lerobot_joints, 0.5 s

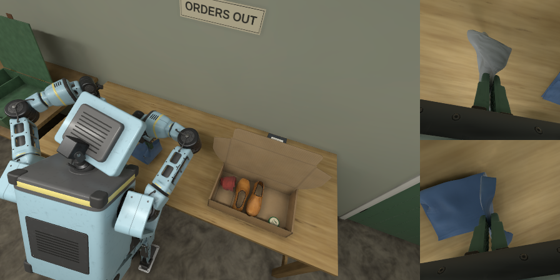R joints 139 21 -99 104 105 -93 97, 455 -79 104, -4 -17 -99, -26 -95 17, 6. L joints 143 43 -101 88 105 -94 37, 566 269 159, -1 0 -100, -12 -99 0, 4. Torso joints 319. Base. Camera -132 -517 1071, 60 10 -79, 24 -97 6
{"right_j1.pos": 139.4, "right_j2.pos": 20.8, "right_j3.pos": -99.3, "right_j4.pos": 104.2, "right_j5.pos": 104.9, "right_j6.pos": -93.1, "right_j7.pos": 96.5, "right_grip.pos": 6, "left_j1.pos": 143.4, "left_j2.pos": 43.3, "left_j3.pos": -100.8, "left_j4.pos": 87.9, "left_j5.pos": 104.8, "left_j6.pos": -94.3, "left_j7.pos": 36.6, "left_grip.pos": 4, "t1.pos": 318.6, "forward.pos": 0.0, "left.pos": 0.0, "turn_left.pos": 0.0}

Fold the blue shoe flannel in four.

{"right_j1.pos": 137.1, "right_j2.pos": 8.3, "right_j3.pos": -100.9, "right_j4.pos": 91.2, "right_j5.pos": 105.5, "right_j6.pos": -97.5, "right_j7.pos": 95.7, "right_grip.pos": 5, "left_j1.pos": 143.4, "left_j2.pos": 43.3, "left_j3.pos": -100.8, "left_j4.pos": 87.9, "left_j5.pos": 104.9, "left_j6.pos": -94.3, "left_j7.pos": 36.6, "left_grip.pos": 4, "t1.pos": 318.6, "forward.pos": 0.0, "left.pos": -0.1, "turn_left.pos": 0.0}
